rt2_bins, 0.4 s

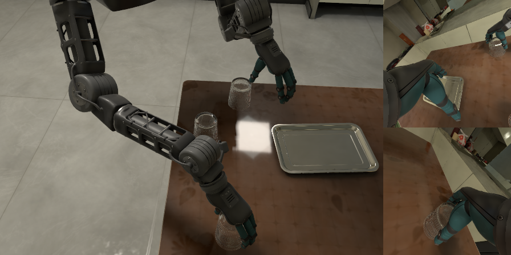R 691 -242 822, 1 0 -100, 100 8 1, 91, tips 15 -7 125, 21 100 125, 4 100 125, -12 101 122. L 511 60 984, 0 0 -100, -100 0 0, 96, tips 15 12 123, 21 -106 124, 4 -106 125, -13 -107 122. Base. Camera 950 -602 1623, -53 45 -72, 65 76 0

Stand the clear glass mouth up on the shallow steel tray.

0 128 128 125 128 128 128 26 128 131 128 128 125 128 128 125 128 128 124 128 128 128 128 128 128 128 0 128 127 128 128 129 128 128 129 128 128 129 128 128 128 128
